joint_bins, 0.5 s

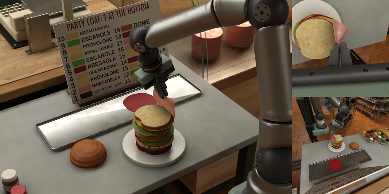R joints 117 21 56 109 -35 73 44, 115 -425 202, -32 0 -95, -95 1 32, 4. Torso joints 512. Camera 820 605 1070, -43 -69 -58, -84 53 -1

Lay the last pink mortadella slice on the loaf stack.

97 148 121 126 114 128 160 12 128
